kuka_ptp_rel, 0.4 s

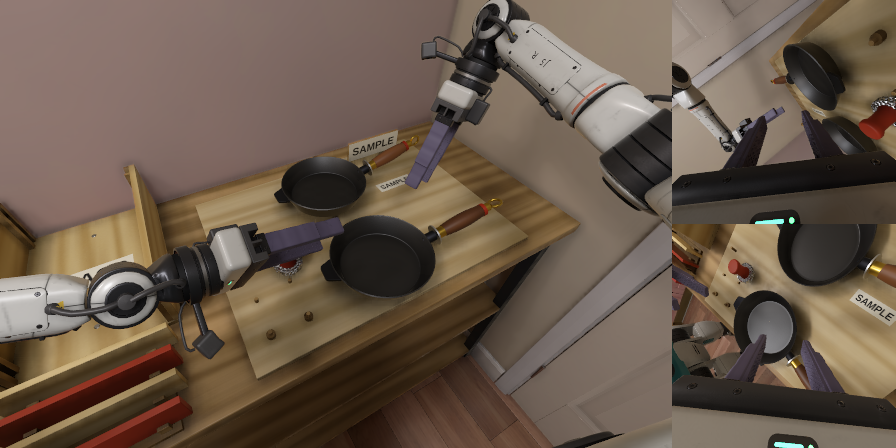R joints 79 35 -58 43 -90 106 -30, 570 -304 163, -15 40 -90, 60 -69 -40, 60. L joints 85 36 -114 110 -66 -10 -154, 467 -92 173, 31 -91 -26, 37 37 -85, 60. Torso joints 371. Head -16 46. Camera 147 -22 540, 67 -19 -72, -27 -96 0

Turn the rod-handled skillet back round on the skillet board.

END
